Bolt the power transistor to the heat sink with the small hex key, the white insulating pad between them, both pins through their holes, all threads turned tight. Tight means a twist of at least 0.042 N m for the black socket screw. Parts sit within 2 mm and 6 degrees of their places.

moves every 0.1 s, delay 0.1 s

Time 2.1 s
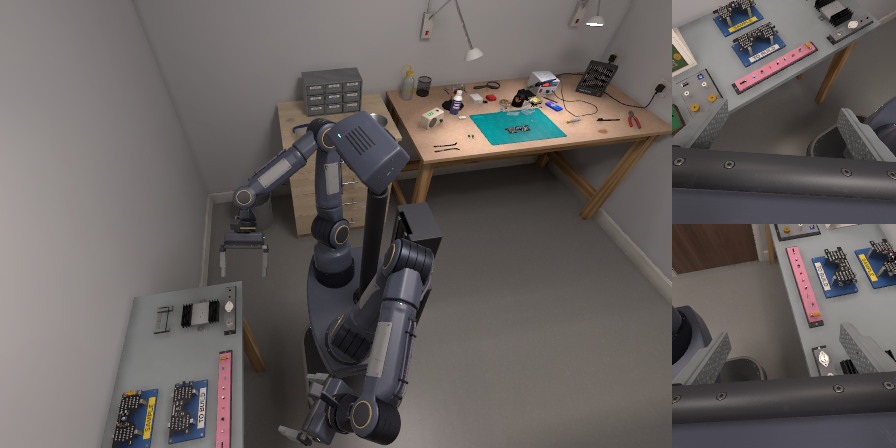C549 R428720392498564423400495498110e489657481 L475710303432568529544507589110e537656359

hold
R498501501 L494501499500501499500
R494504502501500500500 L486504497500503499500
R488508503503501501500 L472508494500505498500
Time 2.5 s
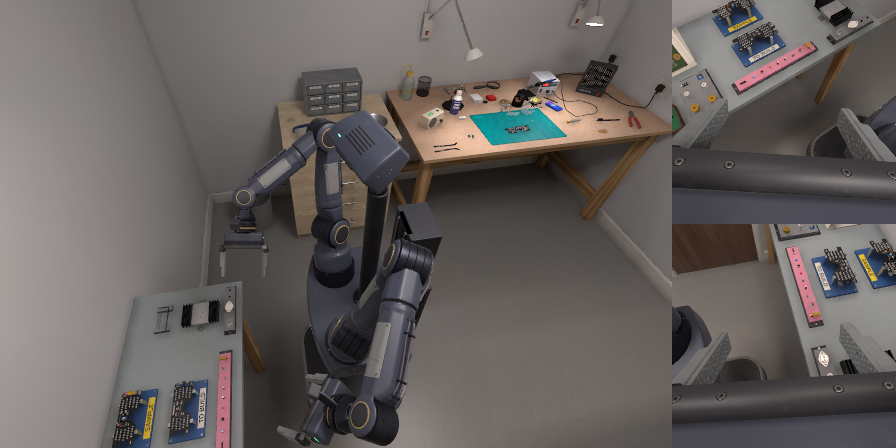C549 R427721392498565424400495498110e488657480 L472711302433568530546506589110e536656357

R483512503504501501500 L460512492500507497500
R479515505504500501500 L448515494500509496500
R477517505504500501500 L442517496500510496500
R476519507504500500500 L438518501499510497500
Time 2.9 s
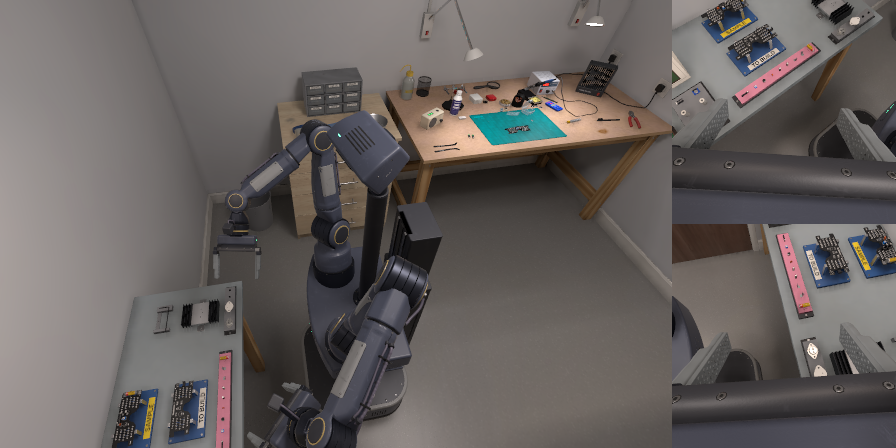C549 R419727394497569428400494499110e482656475 L453716299441571538557503582110e528654341

R477519507503500500500 L438518505499509498500
R478520509503500500500 L437518511499509499500
R479520509503500500500 L438518515500509499500
R480520509502500499500 L440517519500509499500
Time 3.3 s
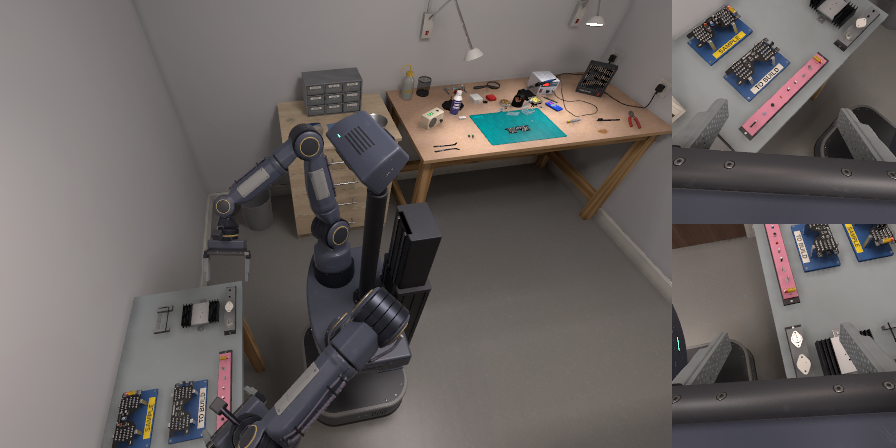C549 R410735397497572431400494498110e473656468 L427724303449573545567502574110e515657324

R480521510502501499500 L441518523500509500500
R481521511 L442518527500508501500
R482520511501500499500 L446518530500508501500
R483520511 L447518533500508501500
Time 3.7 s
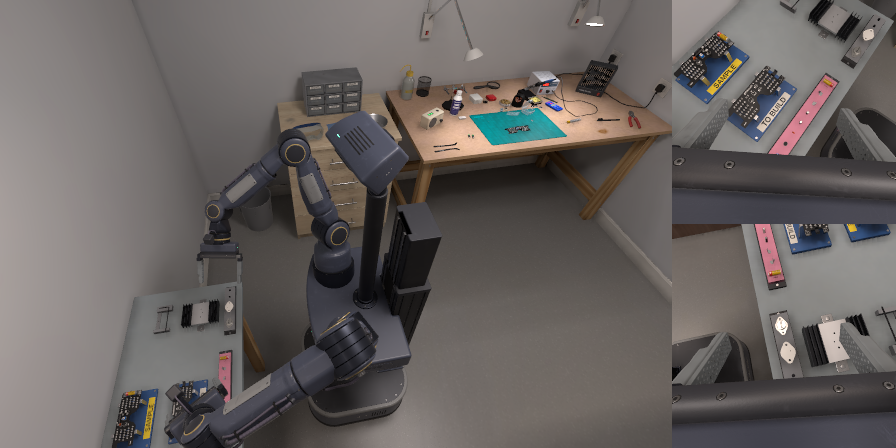C549 R402744401498573432400496498110e464657464 L404732313455573551576501565110e498662312

R483521512500500499500 L448519537500508500500
R483522513499500499500 L450519540501507501500
R484522514499500498500 L452518543501507501500
R485521513499501498500 L456518544501507501500
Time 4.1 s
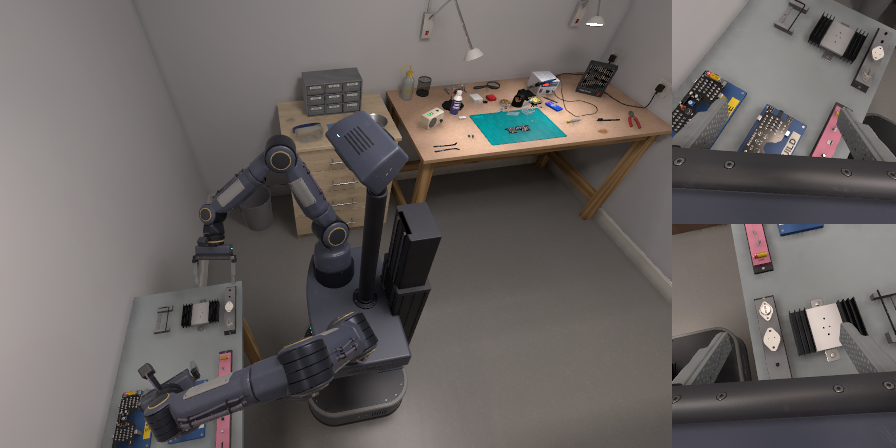C549 R394753406500573432400498498110e454661462 L383740329461573556583501556110e478670309

R486521514498501499500 L458518547501507501500
R487519513498501500500 L464517544502506501500
R489516512498501500500 L471515539502505501500
R493511508 L480510528501503501500e476517505
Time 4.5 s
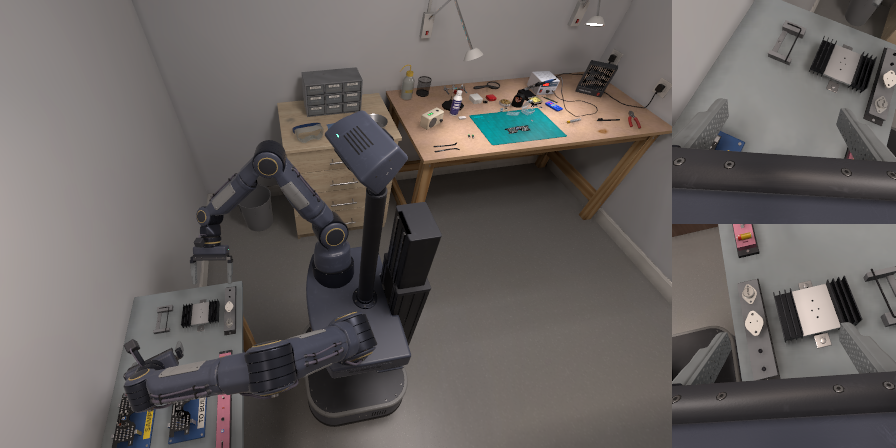C549 R389761411500571430400499500110e446666462 L368747347466571561588500548110e462679312

R496507506499501499500 L487506519501502501500
L495502508
hold
hold
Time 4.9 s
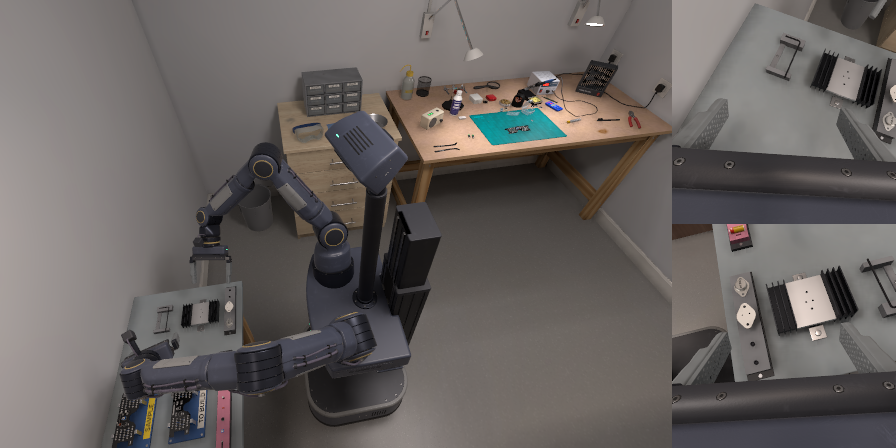C549 R387763412500570429400500500110e444668462 L364749352467570563588500547110e458682313

hold
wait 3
R502499501 L502498501
hold
hold
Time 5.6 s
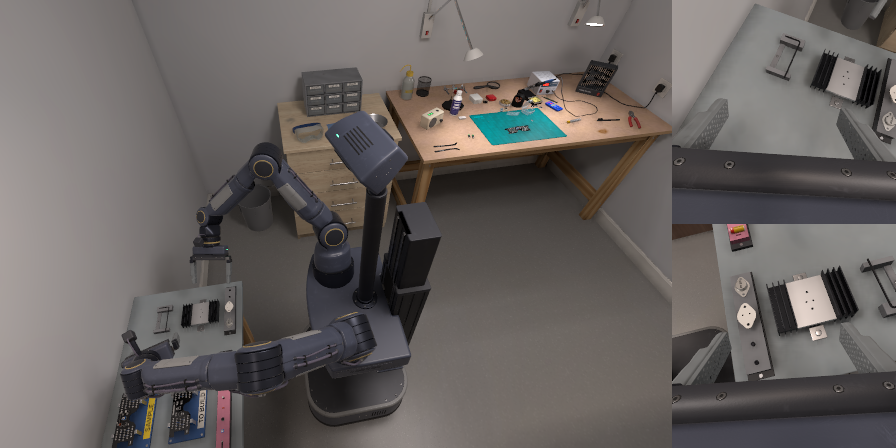C549 R388763412500571429400500500110e445667463 L364749352467570563588500547110e458682313

hold
R505502495507498501460
R510505490514497502460
R515507485521495502460
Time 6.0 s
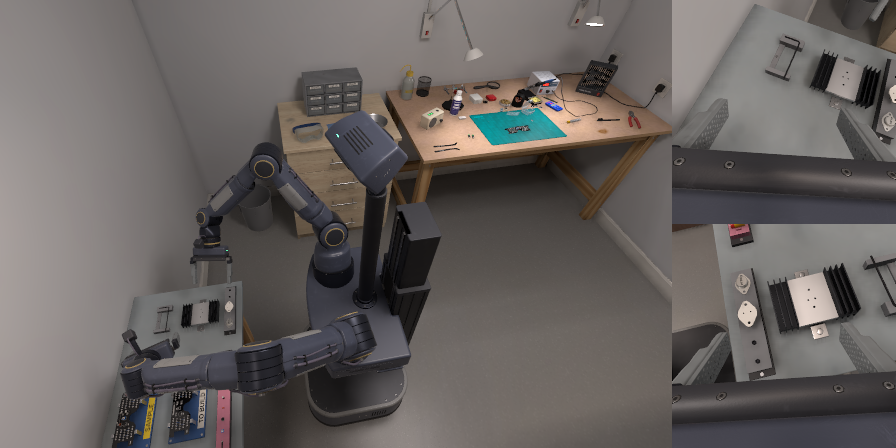C549 R389764411501577436400499498110e446666459 L364749352467570563588500547110e458682313

R517508484525495502500
R518509482527494503500
R518510483526494503460
R518512484527494503460
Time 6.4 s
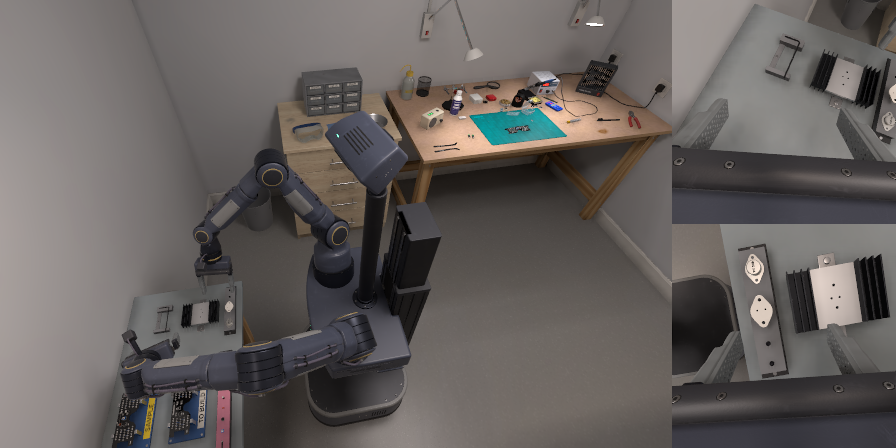C549 R396768404502594466401498490070e452662443 L364749352467570563588500547110e458682313

R517513484527495503471
R514510487522496502500
R511508491516497502500
R506504496509498501500
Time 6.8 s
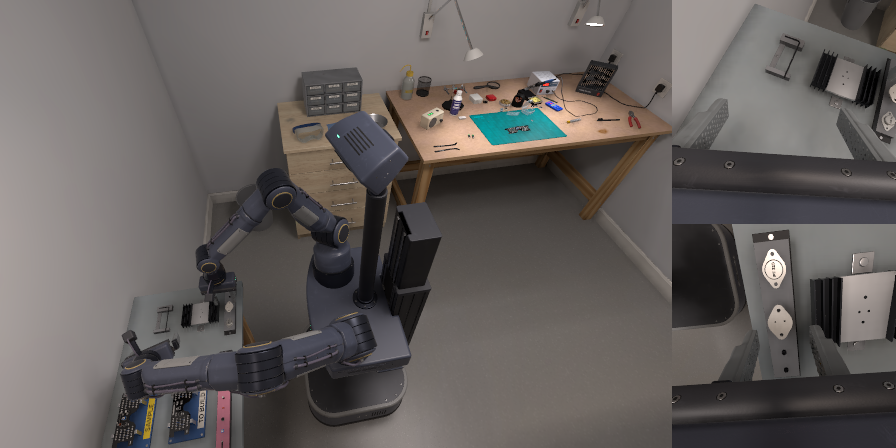C549 R401772398500600497401500483041e458664424 L364749351467570563588500547110e458682313

hold
hold
hold
hold
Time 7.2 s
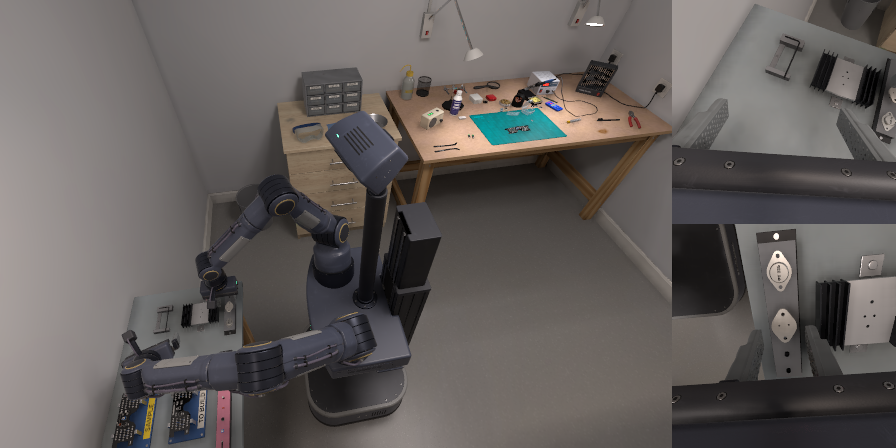C549 R402772398500600501402500483041e458665422 L364749352467570563588500547110e458682313

hold
R501505501
R501511501
R501514501
R500513501
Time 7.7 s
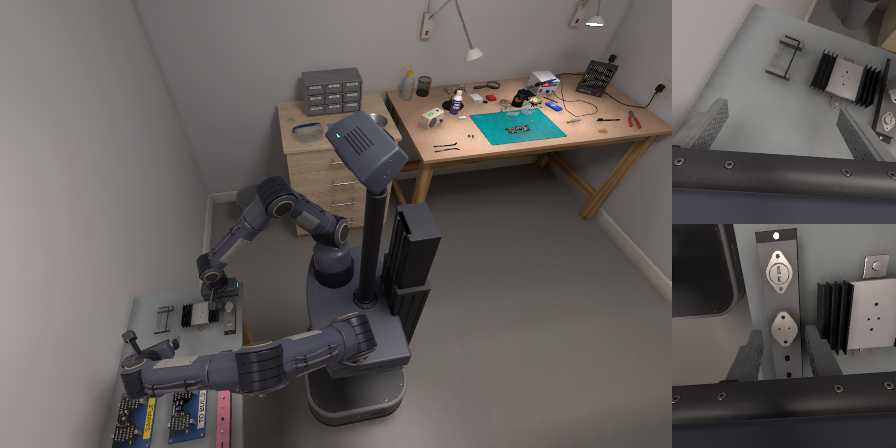C549 R402776398500600500402500483041e457666421 L364749351467570563588500547110e458682313

R500510501
R501506501
hold
hold
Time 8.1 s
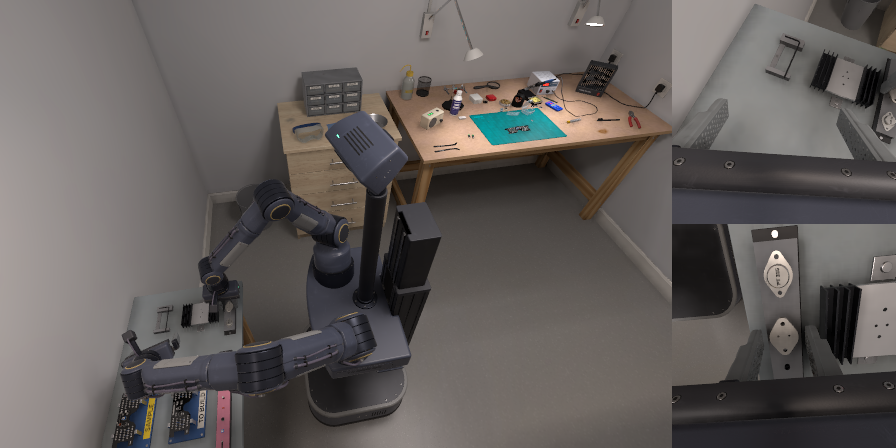C549 R402779398500600500402500483041e455667420 L364749351467570563588500547110e458682313

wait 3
R500500501
hold
hold
R501499501
hold
R501499501499501500484
hold
R501499501500500500500
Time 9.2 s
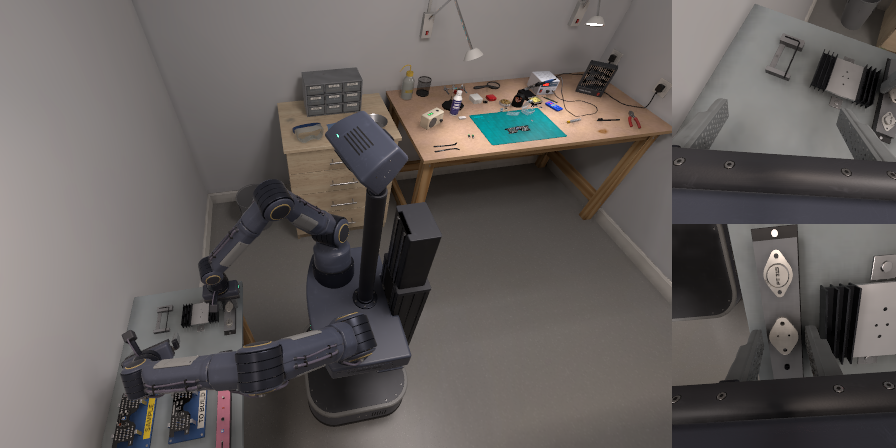C549 R402779398500600500401500483041e455667420 L364749351467570563588500547110e458682313

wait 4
R501500501500500500497
hold
hold
R501496501
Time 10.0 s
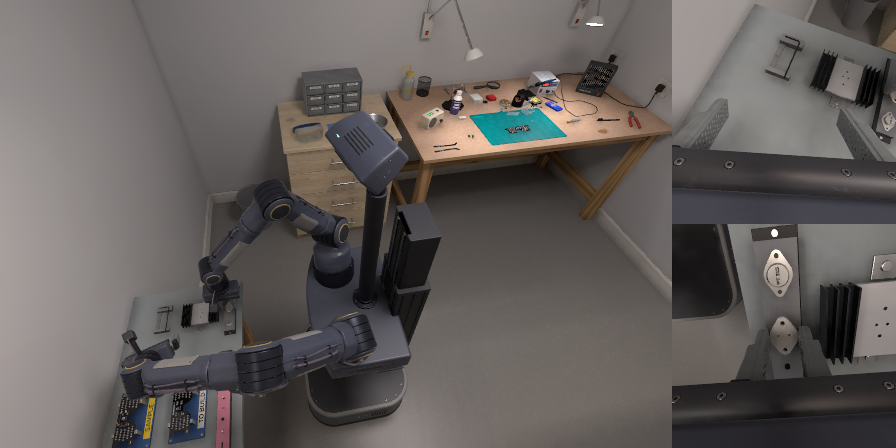C549 R402779398500600500401500483028e455667420 L364749351467570563588500547110e458682313

R500492500500496500500
R494488499499477500500
R488487497499455500500
R485490497500444500500
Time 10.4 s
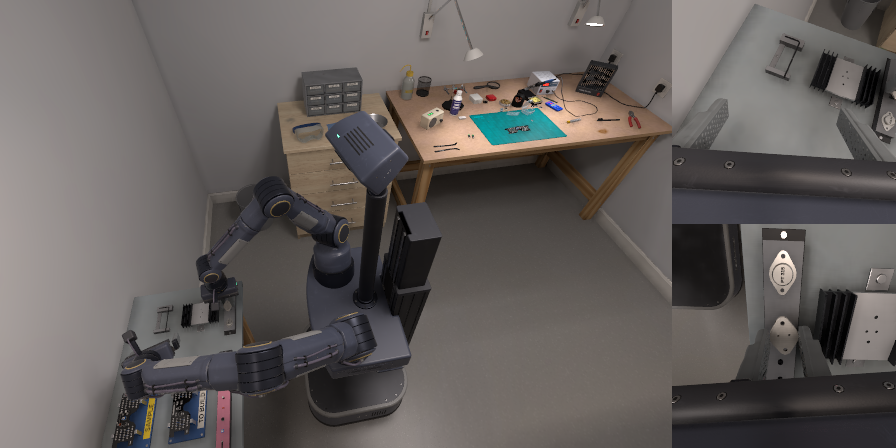C549 R400776398500600500407500463028e455666422 L364749351467570563588500547110e458682313

R485494496500441501500
R485497496500441501500e482507512
R485498496500440500500e481508511
R485499496500440500500
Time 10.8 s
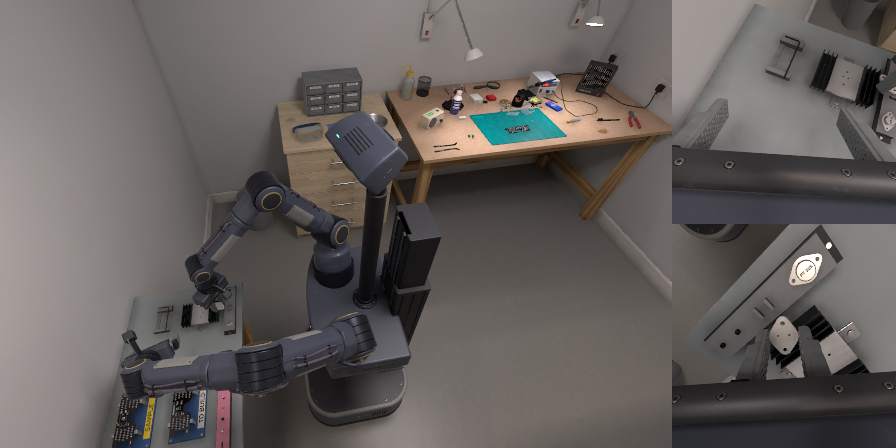C549 R393774395500600500475500403028e446668430 L364749352467570563588500547110e458682313

R485500496500441500500
R485500496500441500500
R486499496500441500500
R486499496499441501500
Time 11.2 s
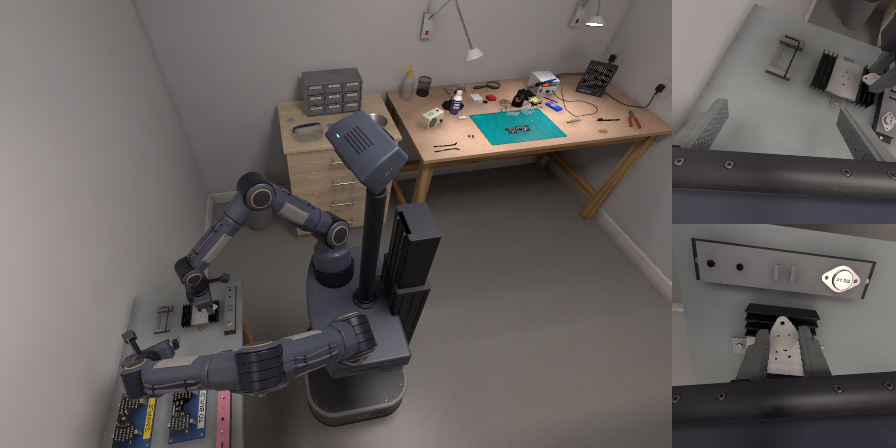C549 R386774394500600500555500417028e438673435 L364749351467570563588500547110e458682313

R486500496499441501500
R485500496500441501500
R485500497500443500500
R488501497500452500500
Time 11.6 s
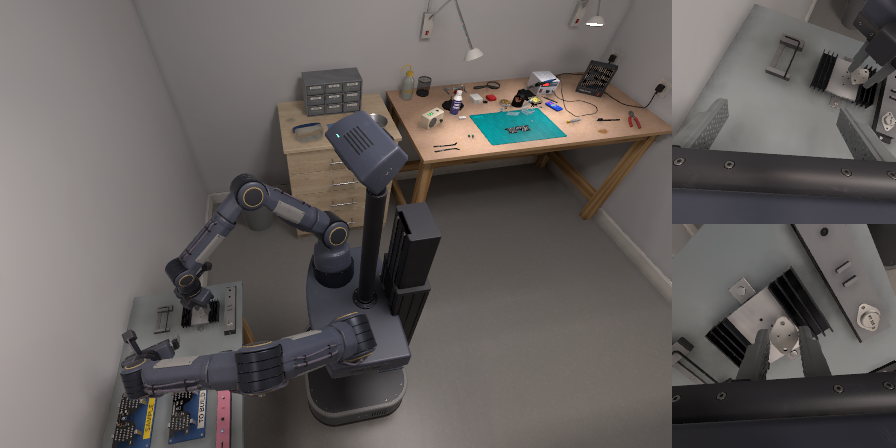C549 R380774392500600500599500483028e432679439 L364749352467570563588500547110e458682313

R491501498500464501500
R496500498500480501500
hold
R501499500500499500500
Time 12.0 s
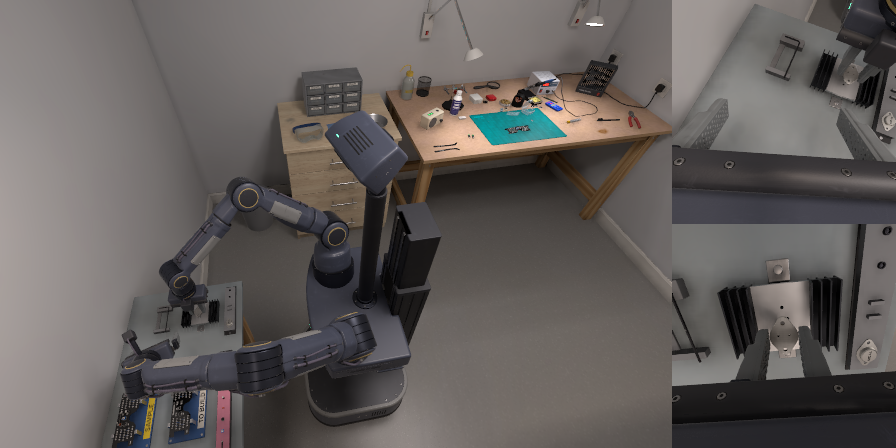C549 R378774391500600500599500517028e429681441 L364749352467570563588500547110e458682313

R501499501
R501500501
R500505503500500500500
R500510505
R500513506
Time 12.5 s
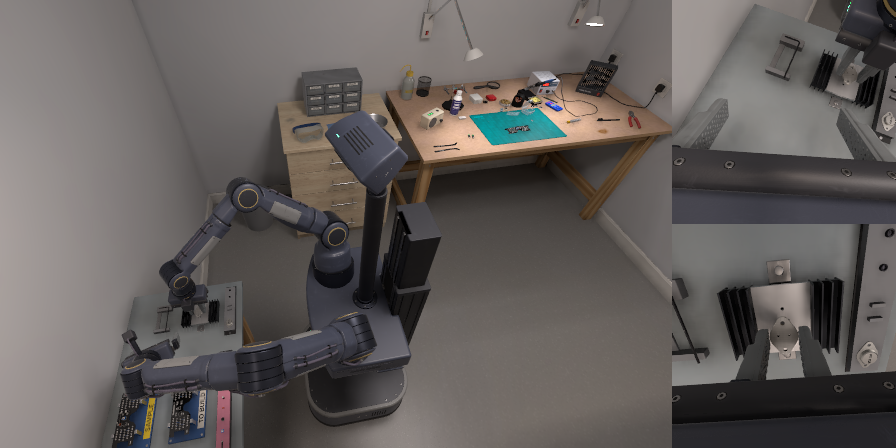C549 R377776392500600500599500517028e428682441 L364749352467570563588500547110e458682313

R501512505
R501508503
R500504501
hold
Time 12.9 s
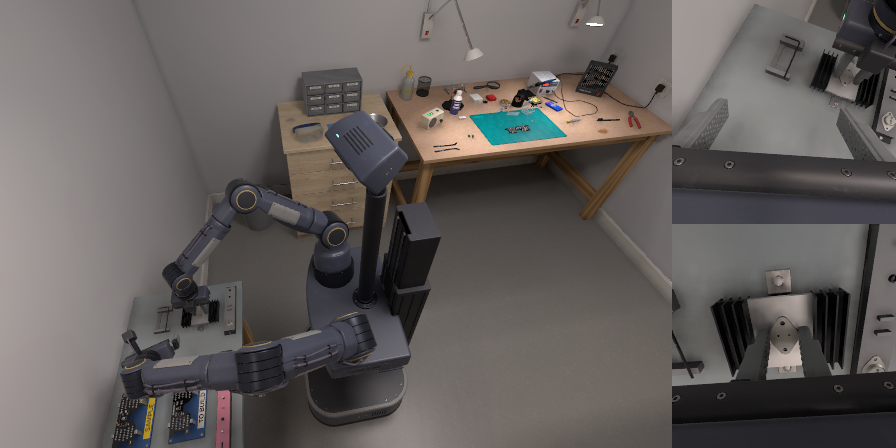C549 R377780393500600500599500517028e427683441 L364749352467570563588500547110e458682313

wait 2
R501499500500499500508
hold
R501499501500500500500
hold
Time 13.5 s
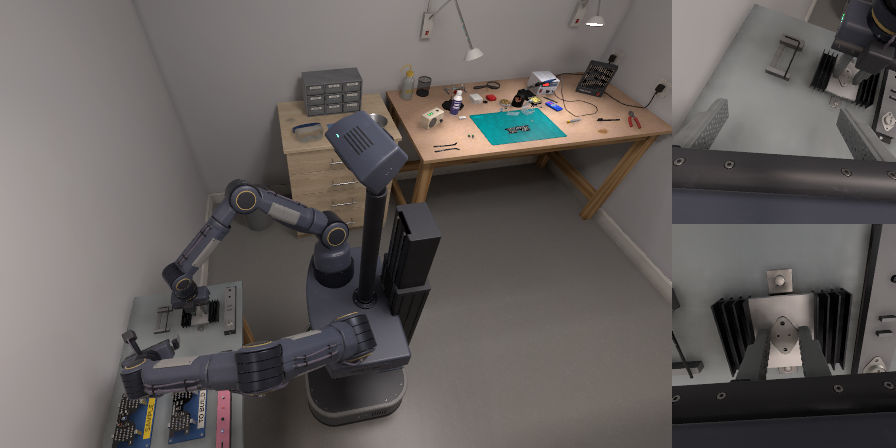C549 R377780393500600500598500518028e427683441 L364749352467570563588500547110e458682313

hold
hold
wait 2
R501496500
R501492500
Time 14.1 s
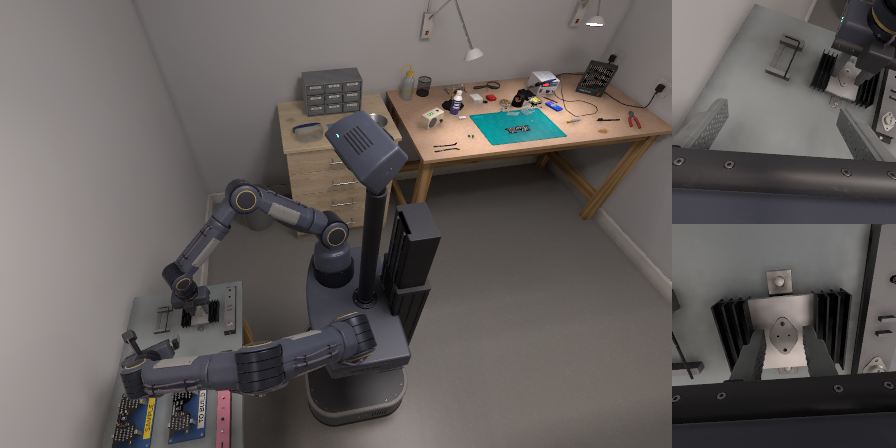C549 R377780393500600500598500517036e427683441 L364749352467570563588500547110e458682313

R501488500
R503487500
R514488496
R527490492
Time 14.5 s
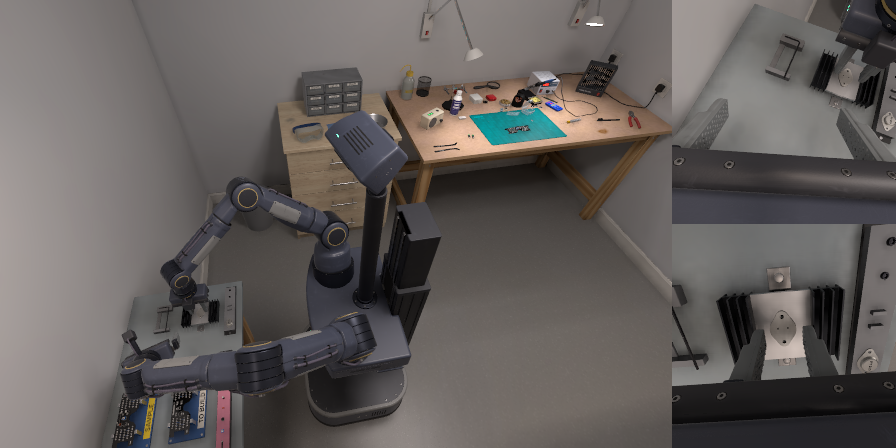C549 R379775392500600500598500517036e429681441 L364749352467570563588500547110e458682313

R537494489
R542498487
R543500487
R540500487
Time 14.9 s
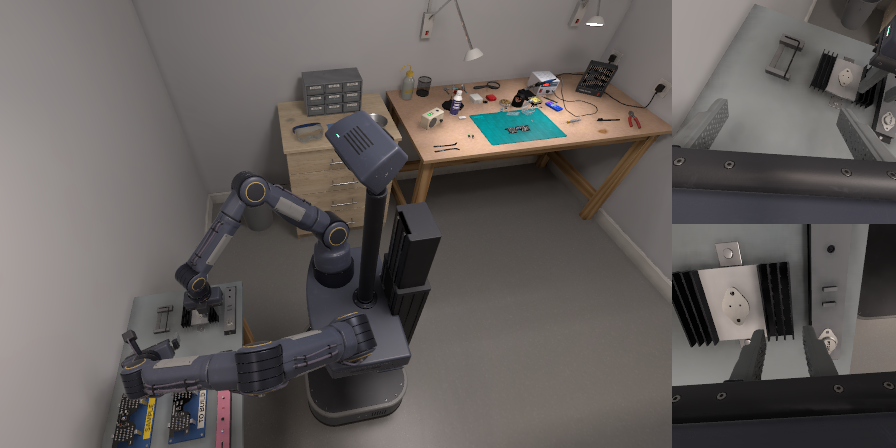C549 R393774388500600500598500517036e434676441 L364749352467570563588500547110e458682313

R531500490
R522500494
R511500498
R504500500
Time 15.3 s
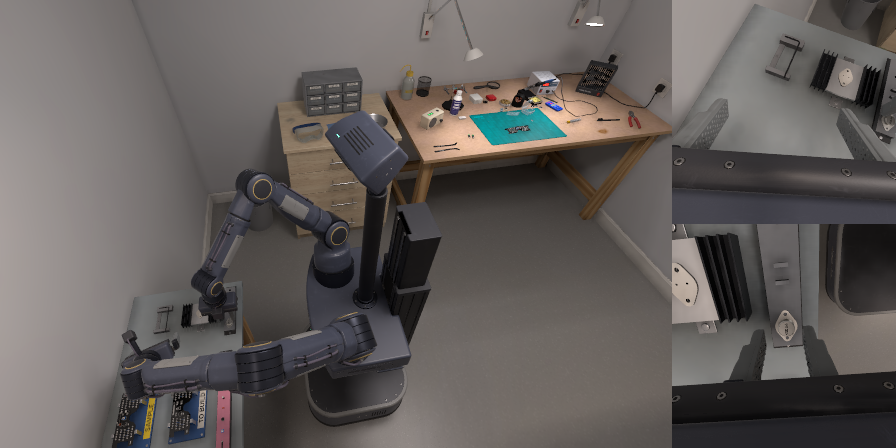C549 R405774384500600500598500517036e439671439 L364749351467570563588500547110e458682313

hold
hold
R501504501
R501509501
R501513501
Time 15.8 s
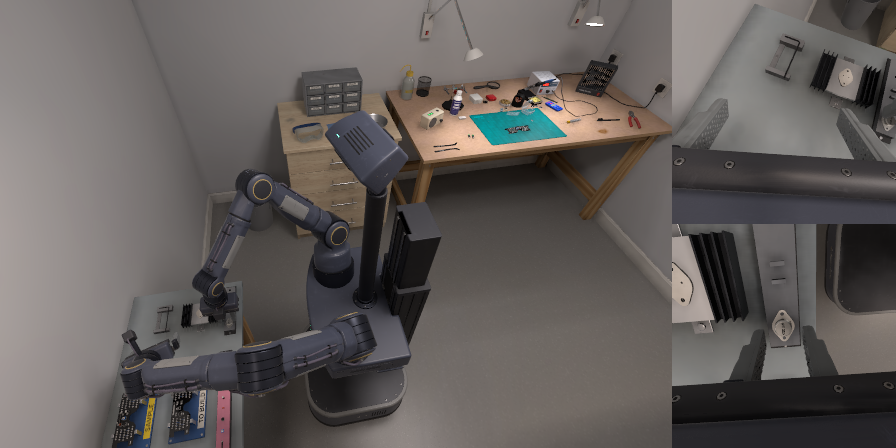C549 R405776384500600500598500517036e439672438 L364749352467570563588500547110e458682313

R500512500
R500510501
R500505501
R501502501
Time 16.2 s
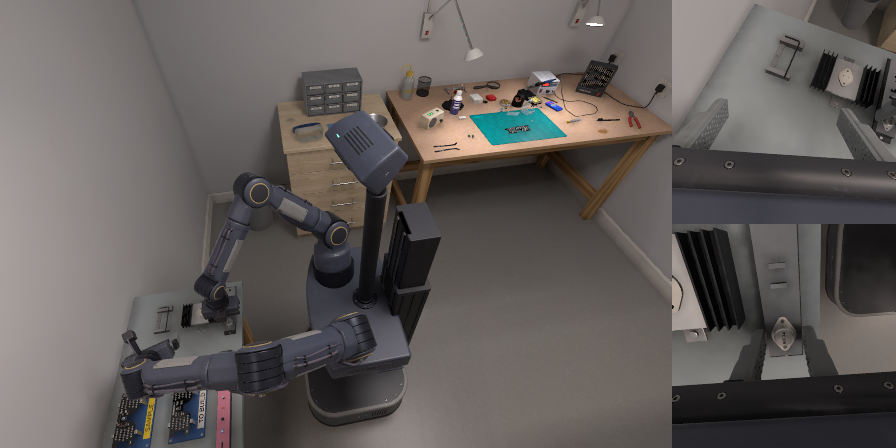C549 R404780384500600500598500517036e437674437 L364749351467570563588500547110e458682313

hold
hold
hold
R501499500500500500464
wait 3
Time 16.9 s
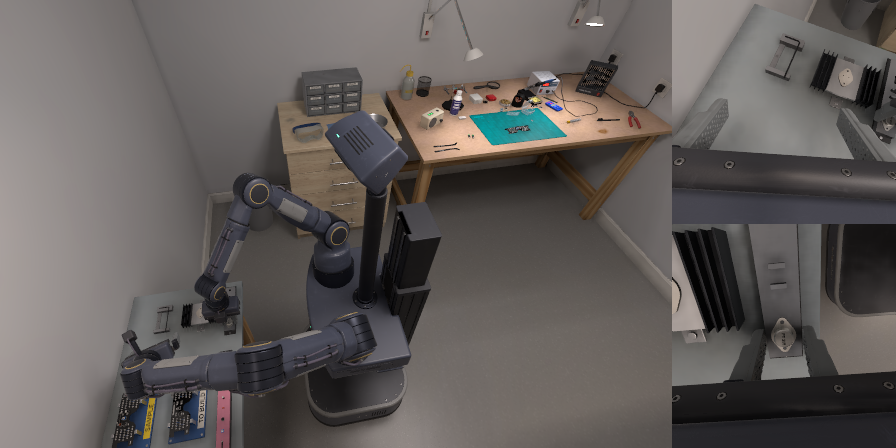C549 R404781384500600500598500517035e437674437 L364749351467570563588500547110e458682313

hold
hold
hold
hold
R501496501
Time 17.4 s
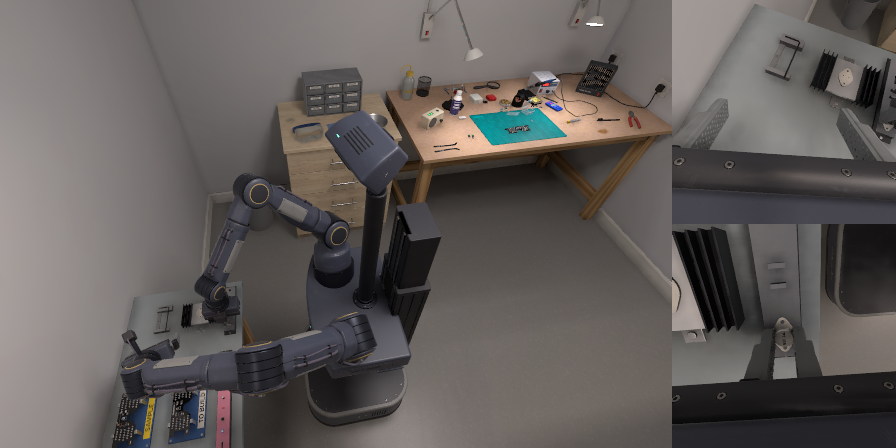C549 R404781384500600500598500517018e437674437 L364749352467570563588500547110e458682313

R501493501
R501488501
R500485501500503500500
R494484503500521500500
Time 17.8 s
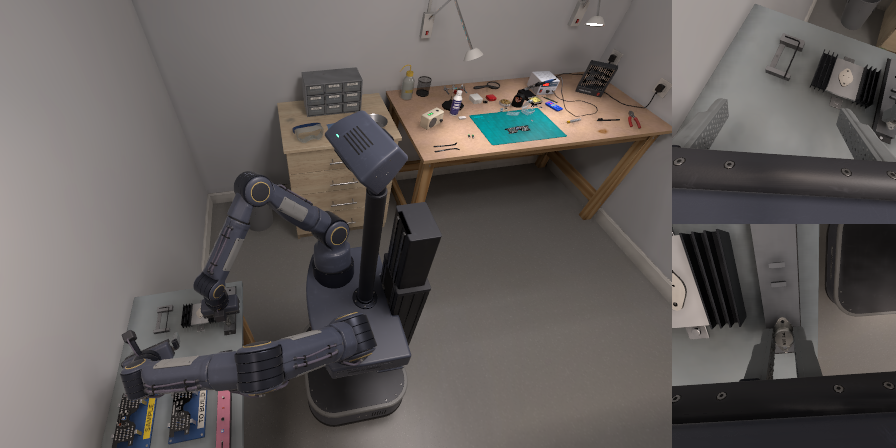C549 R404777384500600500599500516018e438672438 L364749352467570563588500547110e458682313

R488486505500541500500
R485491506500552500500
R484494506500554500500
R484498506500553500500
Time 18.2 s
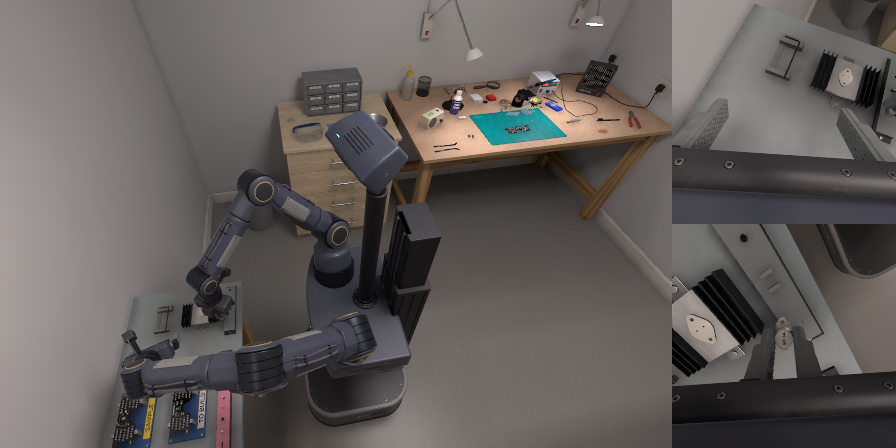C549 R399773386500600500589500454018e441670436 L364749352467570563588500547110e458682313

R484499506500554501500
R485500506500554501500
R485499506500555500500
R485499506500554500500
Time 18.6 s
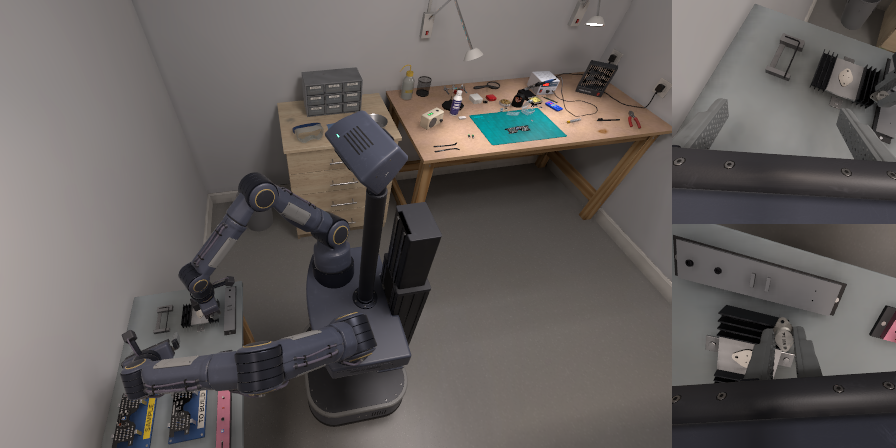C549 R392773388500600500532500405018e443671431 L364749351467570563588500547110e458682313

R485499506500553500500
R485499506500554500500
R485499506499553500500
R485500506500554501500
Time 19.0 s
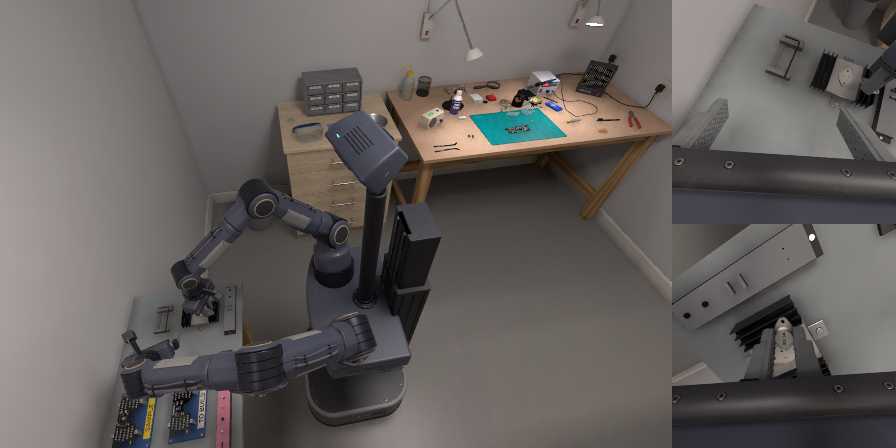C549 R386772390500600500457500410018e443673425 L364749351467570563588500547110e458682313

R484500506500553501500
R485501506500553500500
R485501506500552500500
R489503504500539500500
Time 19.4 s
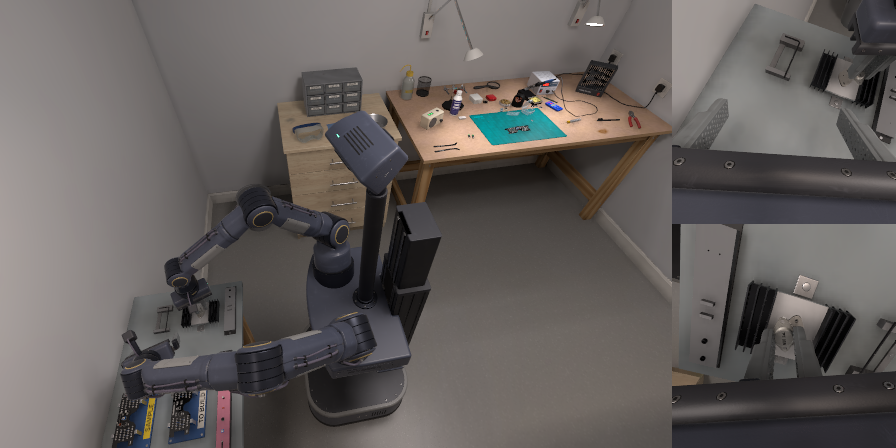C549 R379773393500600500407500463018e443676419 L364749351467570563588500547110e458682313

R495505502500522501500
R499504502500509501500
R500501502500503500500
hold
